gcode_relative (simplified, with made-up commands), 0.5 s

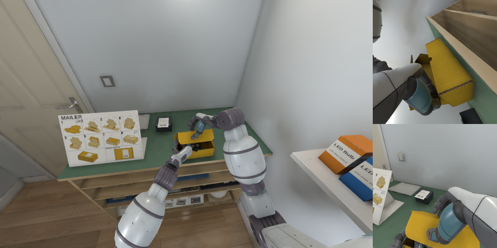R 653 -141 1062, 9 47 -88, 99 -1 10, 45, tips 23 25 153, 30 91 154, 6 91 154. L 669 -68 986, 99 11 -9, -12 99 -11, 0, tips 22 -40 153, 28 -58 153, 6 -59 154. Base. Camera 150 -15 1530, 77 -14 -62, -18 -98 0

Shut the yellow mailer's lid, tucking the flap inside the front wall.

T1 G91 G1 X16.5 Y-0.4 Z-18.5 A-0.2 B-1.7 C0.1 S38.5
T1 M100 (thumb) -3.1 1.6 -0.7
